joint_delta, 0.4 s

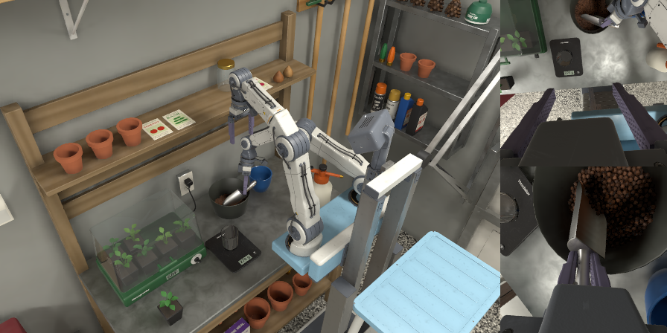R joints -21 58 69 22 59 -37, 750 79 127, -18 27 -95, 69 -65 -32, 17. L joints 0 10 61 0 109 0, 635 185 567, 0 0 -100, 0 -100 0, 80. Torso joints 842. Camera -365 992 1521, 58 -49 -65, -65 -76 0

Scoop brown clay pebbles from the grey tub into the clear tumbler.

R476528380482645745483 L500500501500500500500
